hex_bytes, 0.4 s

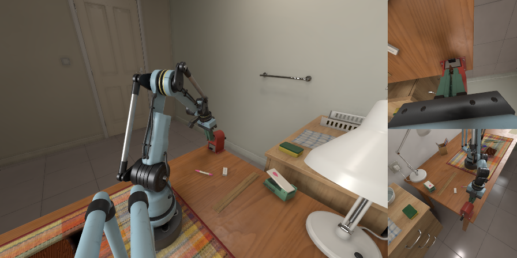R 88 405 760, 23 96 17, -62 1 79, 8. Camera 502, 0 42 91, 100 0 0

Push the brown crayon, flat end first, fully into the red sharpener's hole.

8797FE7D780F8027F0CA1
